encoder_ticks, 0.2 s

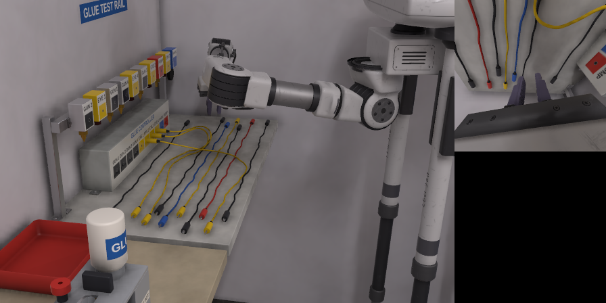R joints -17 100 85 108 -94 -70 -17, 638 -375 82, 10 -38 -92, 97 25 1, 21. Torso joints 574. Base. Camera 588 1285 573, 1 -93 -36, -100 0 -1
1856,3187,3016,3273,977,1255,1855,21,574,0,0,2048

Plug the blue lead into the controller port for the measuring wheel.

1907,3152,3020,3246,959,1255,1995,21,574,0,0,2048
